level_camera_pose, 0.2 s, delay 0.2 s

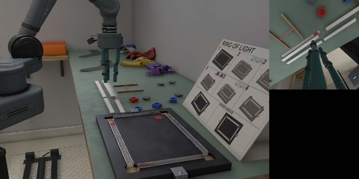R -110 300 1117, -3 100 -1, 39 0 -92, 34. Base. Camera 381, 0 30 95, 100 0 0
R473575529497600499539500408034 B500500500

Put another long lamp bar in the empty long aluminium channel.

R468581550500600501569501427034
